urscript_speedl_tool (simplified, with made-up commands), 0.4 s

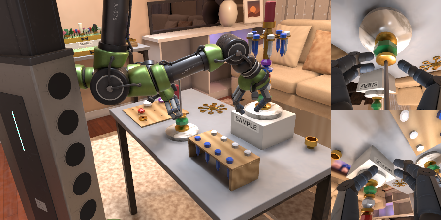R 251 359 828, 4 94 34, -99 0 11, 31, tips 0 -24 146, 12 24 147, -12 24 147. L 27 455 1031, 41 91 1, 10 -5 99, 42, tips 0 30 130, 12 -29 131, -12 -28 130. Base. Camera 538, -3 39 92, 100 7 0

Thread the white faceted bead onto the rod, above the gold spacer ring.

right: speedl(in_tool([0.000, 0.001, -0.001, 0.00, 0.00, 0.00]), a=5)
right: rq_move(191)
right: set_thumb([0.000, 0.000, 0.000])
right: set_index([0.000, 0.000, 0.000])
right: set_middle([0.000, 0.000, 0.000])
left: speedl(in_tool([0.176, 0.075, -0.118, -0.01, -0.02, -0.11]), a=5)
left: rq_move(148)
left: set_thumb([0.000, 0.015, 0.007])
left: set_index([0.000, -0.011, 0.008])
left: set_middle([0.000, -0.016, 0.010])
set_base([0.000, 0.000, 0.000])
